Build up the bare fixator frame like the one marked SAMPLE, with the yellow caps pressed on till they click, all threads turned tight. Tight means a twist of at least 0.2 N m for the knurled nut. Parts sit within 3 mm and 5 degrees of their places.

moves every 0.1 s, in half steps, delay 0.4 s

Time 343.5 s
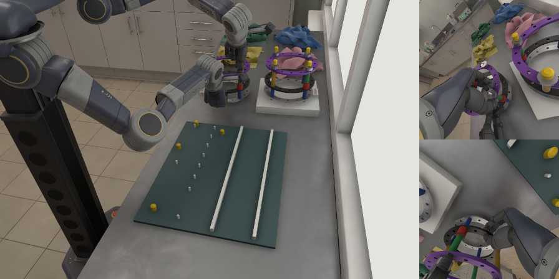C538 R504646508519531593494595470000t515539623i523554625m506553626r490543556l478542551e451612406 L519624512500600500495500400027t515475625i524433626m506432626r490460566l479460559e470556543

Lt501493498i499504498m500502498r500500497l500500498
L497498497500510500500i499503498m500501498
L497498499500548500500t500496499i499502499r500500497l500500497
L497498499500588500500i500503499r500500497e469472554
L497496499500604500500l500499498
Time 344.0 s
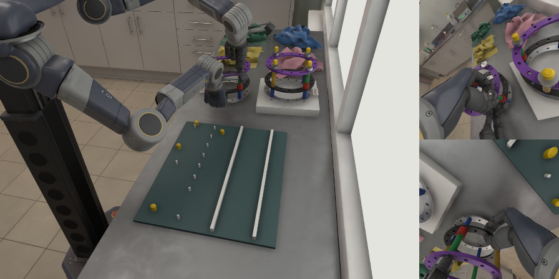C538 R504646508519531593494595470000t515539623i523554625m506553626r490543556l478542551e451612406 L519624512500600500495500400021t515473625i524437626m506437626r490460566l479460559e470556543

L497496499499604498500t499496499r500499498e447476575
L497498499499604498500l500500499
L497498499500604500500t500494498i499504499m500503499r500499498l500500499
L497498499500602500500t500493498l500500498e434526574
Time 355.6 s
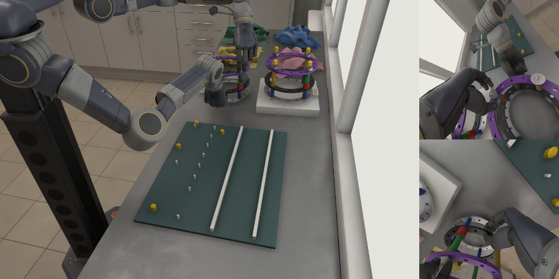C538 R504646508519531593494595470000t514539623i523554625m506553626r490543556l478542551e451612406 L519622513499600501484499599036t515479625i524428626m507428626r490460564l478460558e452571570

L497500497498432501500e499434492
L497500497498436501500e507470491
L498500496500436500500e511508495
L498498496500428500500e525522487
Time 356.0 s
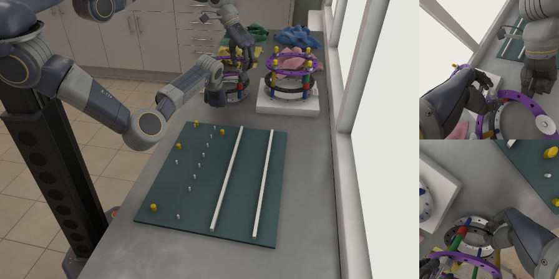C538 R504646508519531593494595470000t514539623i523553625m506552626r490543556l478542551e451612406 L519622513500600501427499569035t515478625i524428626m507428626r490460565l478460558e441560578

L499498498499418498500
L499498498499410498500
L499498498500402500500e569494438
L499498498501394502500
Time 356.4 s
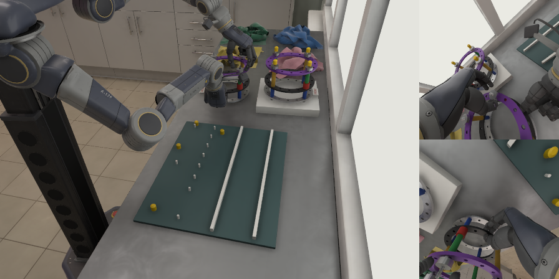C538 R504646508519531593494595470000t514539623i523553625m506552626r490543556l478542551e451612406 L519622513499600500403499526035t515478625i524428626m507428626r490460566l479461559e442553577

L499498498503392501500e575506416
L497498497500392500500
L497498499500392500500e559524414
L496504500501402502500e546506420
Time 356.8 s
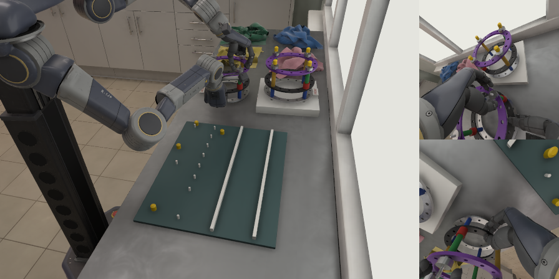C538 R504646508519531593494595470000t514539623i523554625m506553626r490543556l478542551e451612406 L519622513500600499409500458035t515478625i524428626m507428626r490460566l479461559e452553569

L495512498501430502500e531498439
L497512497501458502500e518498460
L495508498501482502500
L497500499500496500500
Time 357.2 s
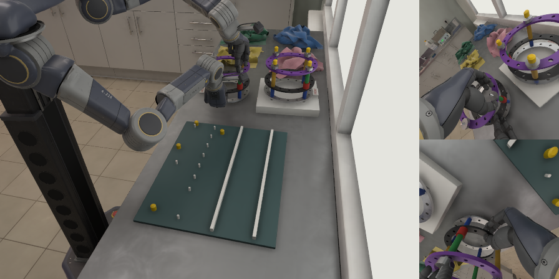C538 R504646508519531593494595470000t514539623i523553625m506552626r490543556l478542551e451612406 L520622513501600499468500405035t515478625i524428626m507428626r490460566l479461559e466556552

hold
L497498499
Lt500494500i500506500m500506500
hold
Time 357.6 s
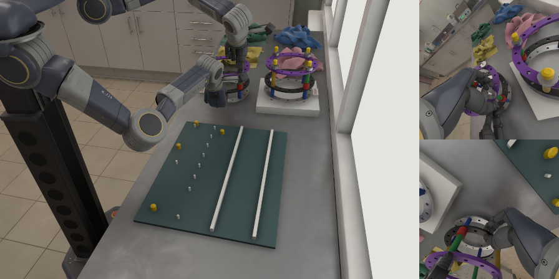C538 R504646508519531593494595470000t514539623i523553625m506552626r490543556l478542551e451612406 L519624512500600500495500400035t515478625i524428626m507428626r490460566l479461559e470556543

Lt500494500i500506500m500506500
Lt500494500i500506500m500506500
Lt500499500i500506500m500506500
Li500506499m500503499
Lt500494498i499502499
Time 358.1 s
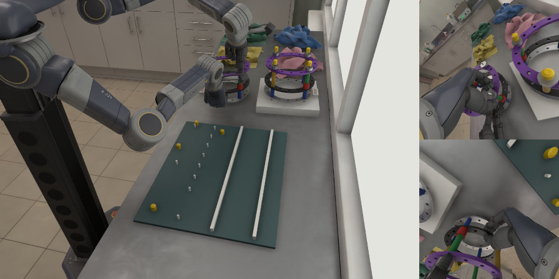C538 R504646508519531593494595470000t514539623i523553625m506552626r490543556l478542551e451612406 L519624512500600500495500400027t515474625i524432626m507432626r490460566l479461559e470556543

Lt500489497i499502499m500503498r500500497l500500498
L497500497500516500500
L497498499500558500500t501491498i499503499r500500497l500500497e482482534
L498498501500592500500i499504499r500500497
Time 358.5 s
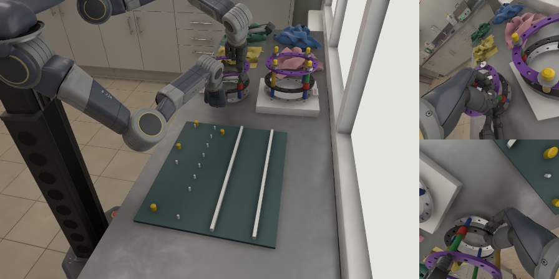C538 R504646508519531593494595470000t514539623i523553625m506552626r490543556l478542551e451612406 L519624513500600500495500400021t515473625i525438626m507437626r490460566l479461559e470556544

L498498501500604500500m499504499r500500497l501499498e455472569
L498498501499604498500t499492498r500500497l501499498
L497498499499604498500e439484576
L497498499500604500500r500499498l500500498e432514581
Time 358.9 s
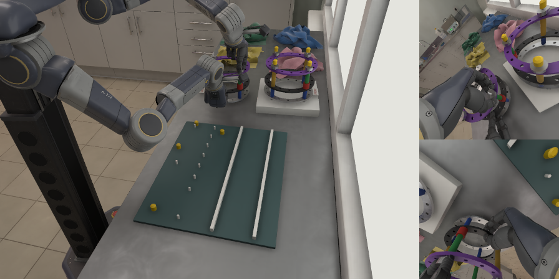C538 R504646508519531593494595470000t514539623i523553625m506552626r490543556l478542551e451612406 L519624512500600500466500406019t516471624i524437626m507436625r490460563l479461557e468554547

L497498499500600500500
L497498499499594498500
L497498499499582498500
L499498498497572499500
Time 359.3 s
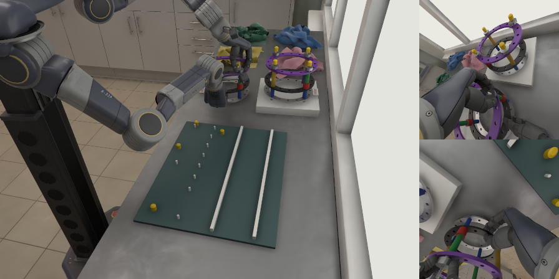C538 R504646508519531593494595470000t514539623i523554625m506553626r490543556l478542551e451612406 L519624512499600500409499458019t516471625i524437626m506437626r490460560l479460554e456549563

L500498500497566499500
L500498500499566498500t497493499m501503499r499499499l500499500
L500498500500566500500e498540505
L499498498500566500500
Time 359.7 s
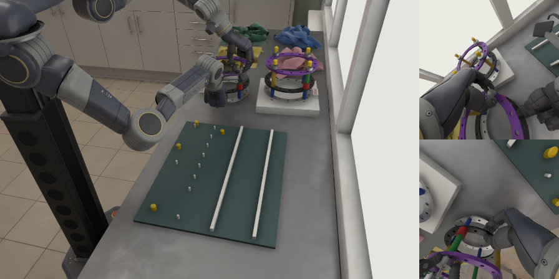C538 R504646508519531593494595470000t514539623i523553625m506552626r490543556l478542551e451612406 L519624512500600501403499524019t516470624i524437626m506437626r490459559l479460553e444553576

L499498498502574499500e522558486
L499500498502582499500
L499500498500590500500e554538458
L497500499500598500500
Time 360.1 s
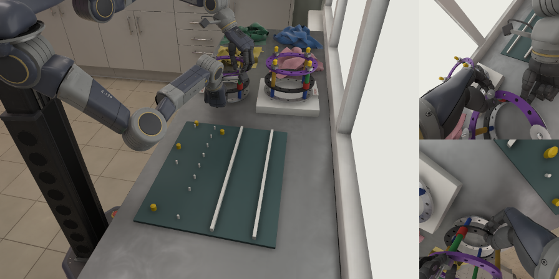C538 R504646508519531593494595470000t514539623i523553625m506552626r490543556l478542551e451612406 L519624513500600500426500567019t516471625i524437626m506437626r490458558l478459553e440561579

L497500497500604500500
L497498497503608501500e584492410
L498498496503608501500
L498498496503608501500
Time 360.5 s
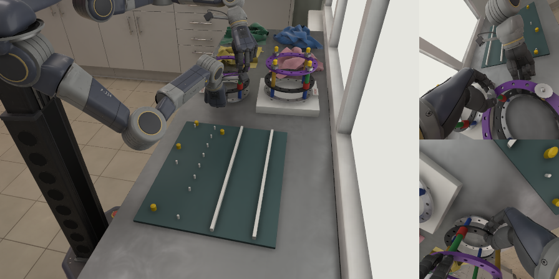C538 R504646508519531593494595470000t515539623i523554625m506553626r490543556l478542551e451611406 L519624513500600500480500598019t515471625i524437626m507437626r490458558l478459553e447571574

L497498497501590502500
L495498498503548501500
L495498498502516499500
Le504492490
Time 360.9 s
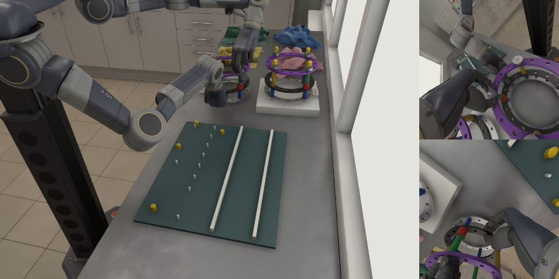C538 R504646508519531593494595470000t515539623i523553625m506552626r490543556l478542551e451612406 L520624513500600499557500582019t515470625i524436626m507437626r490458558l478459553e463571557

L495498498503500501500
hold
hold
hold
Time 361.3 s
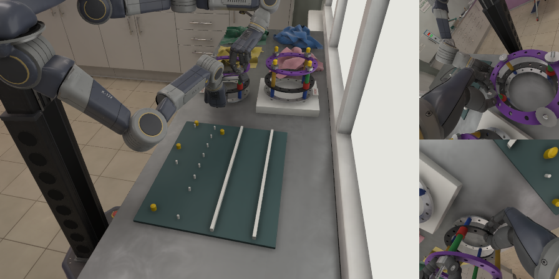C538 R504646508519531593494595470000t515539623i523553625m506552626r490543556l478542551e451612406 L520624512500600499580500560019t515470625i524436626m507437626r490458558l478459553e470570544

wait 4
Le500510494
hold
Lt500494498m500503499e502516490
Lt500498500i500501500m500501500
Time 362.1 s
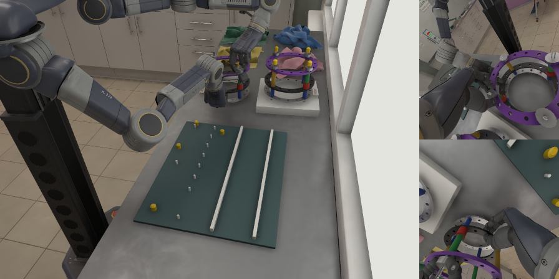C538 R504646508519531593494595470000t514539623i523553625m506552626r490543556l478542551e451612406 L519624512500600500580500560019t515470625i524436626m507437626r490458558l478459553e470569544

L495498498500498500500t500501500i500499500m500499500
L495496498500494500500t500502500i500498500m500498500
L495492498500490500500t500503500i500496500m500496500
L497486499500478500500t500504500i500495500m500495500
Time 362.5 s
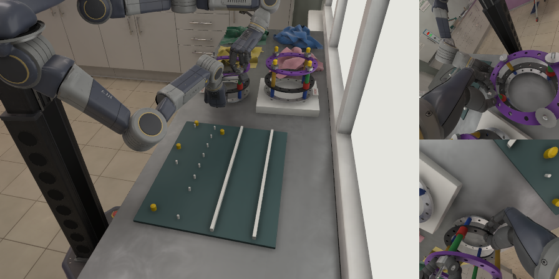C538 R504646508519531593494595470000t515539623i523554625m506552626r490543556l478542551e451612406 L519624512500600500580500560019t515470625i524436626m507437626r490458558l478459553e470571544

L497484499500464500500t500507500i500493500m500493500r500501503l500500502
L496490500501438497500t500505499r500503503
L495496498501410497500r501503504l501502503e445526586
L496498500500396500500t500500499i500500499r500501503l501502504
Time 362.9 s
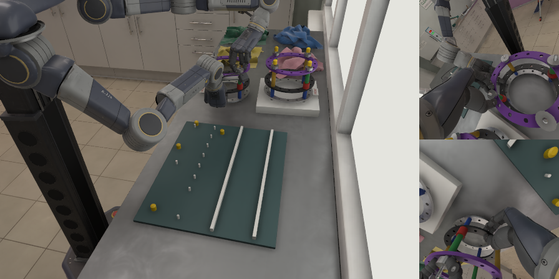C538 R504646508519531593494595470000t514539623i523553625m506552626r490543556l478542551e451612406 L519624512500600500577501564024t515473625i524434626m507435626r490458558l478459553e469572545

L497498499498392501500r500500502
L497498497497392499500r500500502
L497498497499394498500r500500502l500500502e429508558
L497498497499402498500
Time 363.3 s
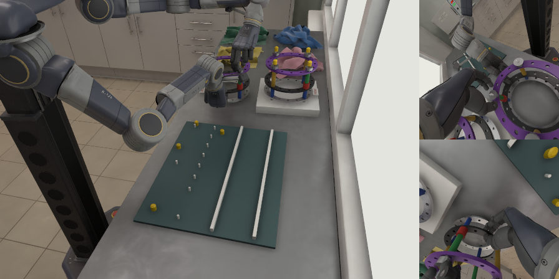C538 R504646508519531593494595470000t514539623i523553625m506552626r490543556l478542551e451612406 L519622512500600501540499591036t515479625i524428626m507428626r490461561l478459555e461575559

L497498497497412499500r500499501
L497500497498416501500r500499501
L498500496500418500500e494504502
L498498496500416500500
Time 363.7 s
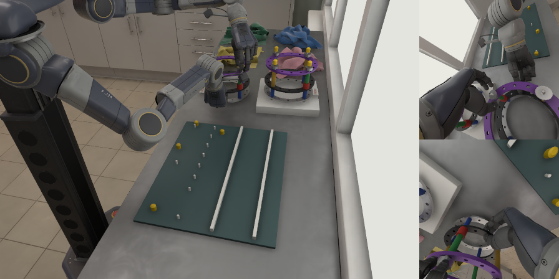C538 R504646508519531593494595470000t514539623i523553625m506552626r490543556l478542551e451612406 L519622513500600501461499592035t515478624i524428625m507428626r490461564l479461559e445580574

L498498496500412500500
L497498499500410500500
L499498498500404500500
L499500498500396500500e574498438
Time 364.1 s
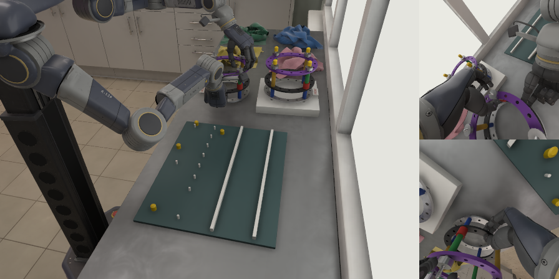C538 R504646508519531593494595470000t514539623i523554625m506553626r490543556l478542551e451612406 L519622513500600500414500550035t515478624i524428625m507428626r490460566l479461560e439578579

L499500498500392500500
L499498498501392502500e575504416
L497500497501392502500e568490415
L495500498501392502500e564456414
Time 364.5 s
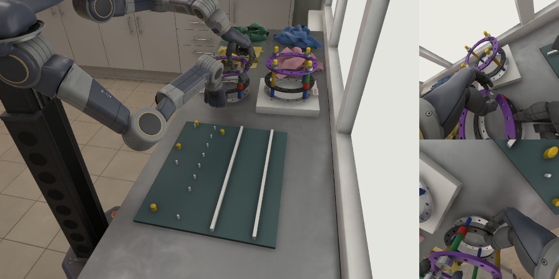C538 R504646508519531593494595470000t514539623i523553625m506552626r490543556l478542551e451612406 L519622512500600499401500484035t515478624i524428625m507428626r490460566l479461560e447578573

L496502500503406501500e548442430
L497508499503432501500e533454445
L497512499501460502500e515474470
L497506499498484501500e507488486
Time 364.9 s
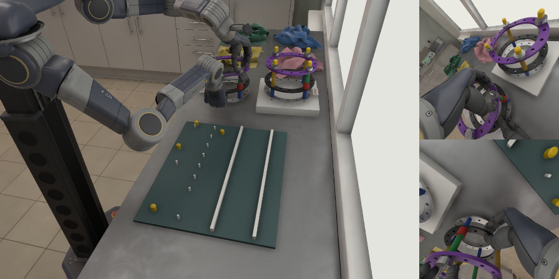C538 R504646508519531593494595470000t514539623i523554625m506553626r490543556l478542551e451612406 L519622512501600499443499418035t515478624i524428625m507428626r490460566l479461560e462577557

hold
L496498500500500500500
L497498499
Lt500496500i500504500m500506499
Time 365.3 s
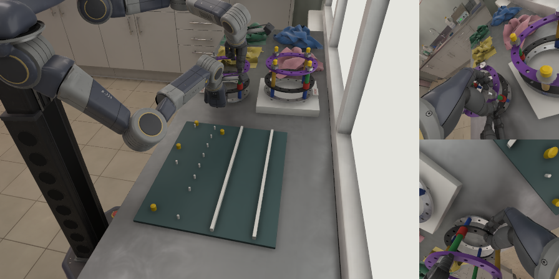C538 R504646508519531593494595470000t514539623i523553625m506552626r490543556l478542551e451612406 L519624512500600500493500400035t515478624i524428625m507428626r490460566l479461560e469568546

hold
Lt500496500m500506499
Lt500496500i500503500m500505500
Li500503500m500504500
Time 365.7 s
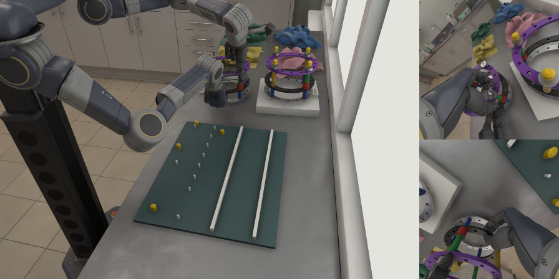C538 R504646508519531593494595470000t514539623i523553625m506552626r490543556l478542551e451613406 L519624513500600500495500400035t515478624i524429625m507428626r490460566l479461560e470567545

Lt500497500i500503500m500504500
Lt500501500i500503500m499500500
Li500503500
Li500504500m500499500
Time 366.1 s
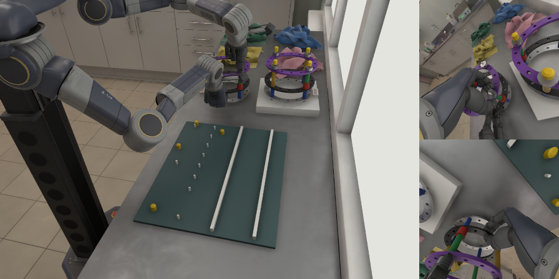C538 R504646508519531593494595470000t514539623i523553625m506552626r490543556l478542551e451613406 L519624512500600500495500400024t515473624i524433625m507435625r490460566l479461560e470567545

Lt500499500i500499500m500501500
Lt500495499i499500499m500503499r500500499l500500499
Lr500500497l501500497
L497498497500520500500i499501500e498482510
L497498499500562500500r500500497e482438534
L497498499499594498500i500502500r500499498l500499498e466434558
L496498500500604500500t500498500
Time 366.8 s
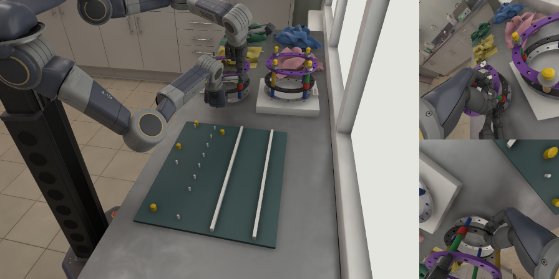C538 R504646508519531593494595470000t514539623i523553625m506552626r490543556l478542551e451613406 L519624512500600500495500400021t515472624i524436625m506436625r490460565l478461559e470567545

L497498499500604500500r500499499
L497498499500604500500l500500499
L497498497500604500500t498496499r500499499e430500575
L498498496499600498500i500502500
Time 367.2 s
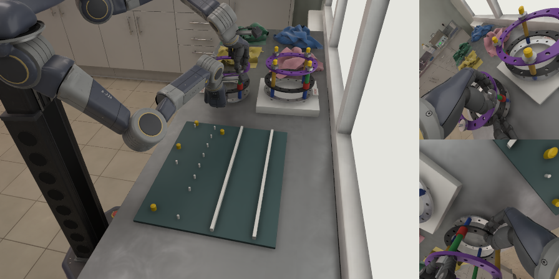C538 R504646507519531593494595470000t515539623i523554625m506553626r490543556l478542551e451612406 L519625512500600500447500415020t516471624i523436625m506437625r490460562l479460556e465558553

L498498496499594498500i500503499r499500499l500500499e442506548
L497498497500582500500t500495499i500505499m500502500r499500498
L498498496500574500500l500499499
L498498496497570499500
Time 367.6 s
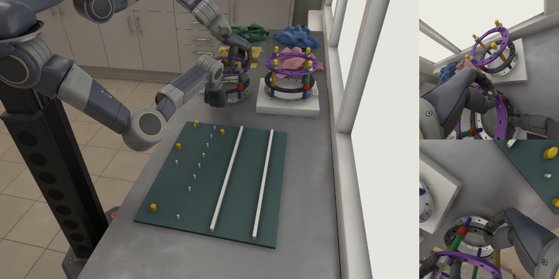C538 R504646508519531593494595470000t514539623i523553625m506552626r490543556l478542551e451612406 L519625513499600501402499478020t515471624i524435625m506438625r490459561l479460555e452556570

L498498496499568498500t499495499i499504499r500499499l501499499
Re502500504 L497498497499566498500e501536502
L497498497500568500500
L497498497502576499500e525550483
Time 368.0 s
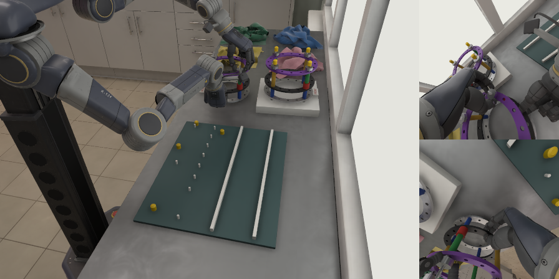C538 R504646508519531593494595470000t514539623i523554625m506553626r490543556l478542551e451612406 L519625513499600500407499538019t515471624i524436625m506438625r490459559l478459554e442558578

L497500497500584500500
L495500498500592500500e554532458
L495500498502600499500
L497500497502606499500
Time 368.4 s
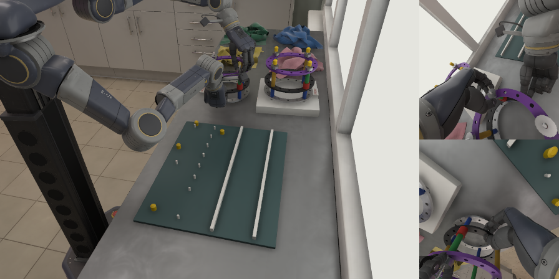C538 R504646508519531593494595470000t514539623i523553625m506552626r490543556l478542551e451612406 L520625513500600500438500578019t515471624i524435625m506439625r490458559l479459553e441566579

L497500499500608500500e582492407
L496498500502606499500
L496500500502606499500
L493498499503582501500
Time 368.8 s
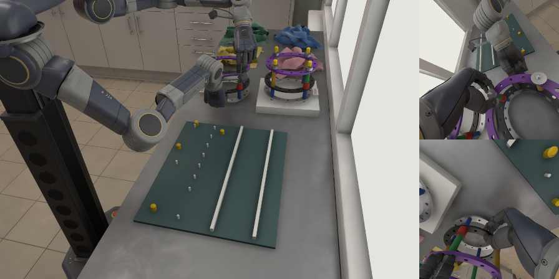C538 R504646508519531593494595470000t514539623i523553625m506552626r490543556l478542551e451613406 L519625512500600500504500600019t516471624i524436625m505438625r490458559l479459553e451573570

L494496500503540501500
hold
hold
Lt498495498m501501499
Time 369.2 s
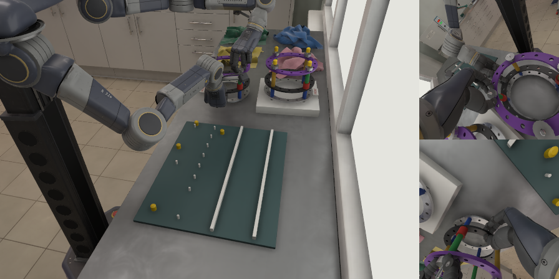C538 R504646508519531593494595470000t514539623i523553625m506552626r490543556l478542551e451612406 L520625512500600499573500568019t516471624i524436625m506438625r490458559l479459553e467571549

hold
Lt499497500i500502500m500501500
L496498500500498500500t500500501i499500500m499500500
L496496500500496500500t501502500i500498500m499499500
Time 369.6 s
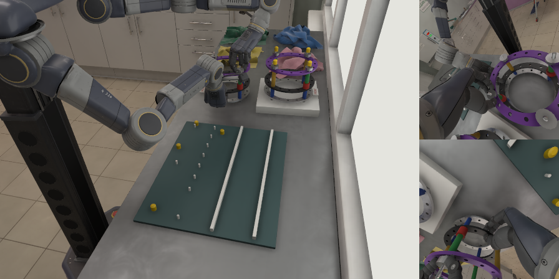C538 R504646508519531593494595470000t514539623i523553625m506552626r490543556l478542551e451612406 L519625512500600500580500560019t515471624i524437625m506437625r490458559l479459553e470570544

L497492497500492500500t501503500i500497500m500497500e500492500
L497488497500484500500t500504500i500496500m500496500
L497484497499472498500t500506500i500494500m500492500r500500502l500501501
L495486498499452498500t500504500m500494500r500502503
L496492500500430500500m501496500r500502504l501503503e460510569
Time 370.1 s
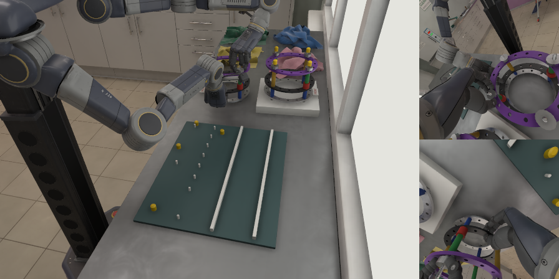C538 R504646508519531593494595470000t514539623i523554625m506553626r490543556l478542551e451612406 L519624512500600500578500562022t515473624i524435625m505436625r490458559l479459553e470570544

L496496500500416500500r500502504l501502503e447510579
L497498499500410500500i500499500l501501503
L497498497497410499500r500500502e436506570
L497498497499410498500r500500502l500500502
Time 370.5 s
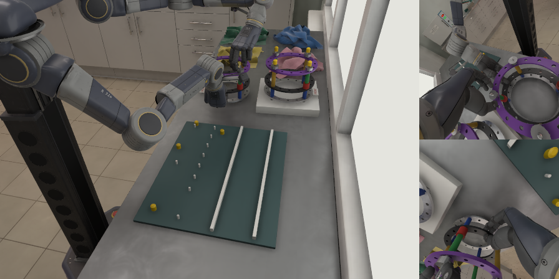C538 R504646508519531593494595470000t514539623i523553625m506552626r490543556l478542551e451612406 L519622512500600500557500582034t515478624i524429625m505429625r490459561l478460554e466570552

L497498497500410500500
L497500497500410500500r500500501e448470542
Re503496501 L498498496499414498500l500499501
L498498496497422499500e481426510
